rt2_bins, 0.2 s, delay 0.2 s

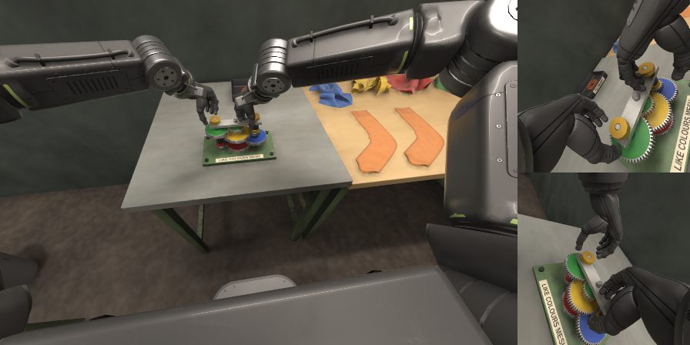R 546 -31 135, 0 0 -100, 89 46 0, 37, tips 14 15 104, 18 64 105, 3 65 105, -11 65 102, -23 67 92. L 590 76 137, 0 0 -100, -88 47 0, 40, tips 14 -12 105, 18 -65 105, 3 -65 105, -11 -65 102, -23 -67 91. Base. Camera 126 -10 454, 59 -8 -80, -14 -99 0

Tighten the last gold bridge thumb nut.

0 138 126 128 128 128 143 135 128 127 128 128 128 128 128 128 128 128 128 128 128 128 128 131 118 129 127 128 143 138 129 129 128 128 128 128 128 128 128 128 128 128 128 128 128 128 128 128
